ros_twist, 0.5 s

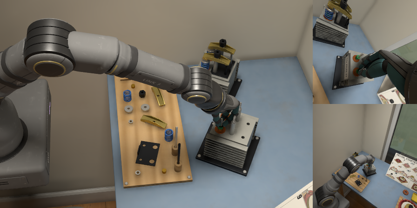R 603 -9 123, -7 -2 -100, 93 35 -7, 2, tips 13 32 105, 20 47 105, 6 47 105. Base. Camera 355 -720 1071, 8 64 -77, 99 -12 0

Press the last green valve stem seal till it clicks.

twist: {linear: {x: -0.001, y: 0.000, z: -0.024}, angular: {x: 0.00, y: 0.00, z: 0.00}}
gripper: {position: 0.000}
thumb: {thumb_x: 0.002, thumb_y: 0.011, thumb_z: -0.005}
index: {index_x: -0.001, index_y: -0.003, index_z: -0.001}
middle: {middle_x: -0.002, middle_y: -0.005, middle_z: -0.003}
cmd_vel: {linear: {x: 0.000, y: 0.000}, angular: {z: 0.000}}
